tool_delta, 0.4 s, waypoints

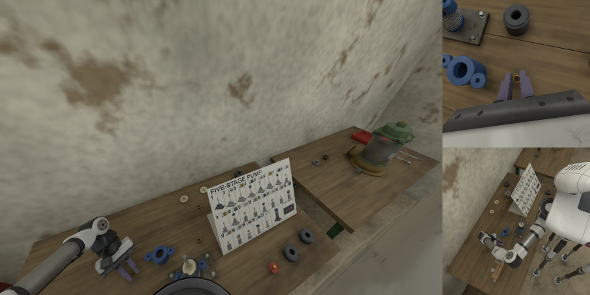R -331 710 146, 46 82 -36, -61 -1 -80, 16. Base. Camera 735, 0 61 79, 100 0 0

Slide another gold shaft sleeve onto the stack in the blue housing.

R628444438501500499484 B500500500
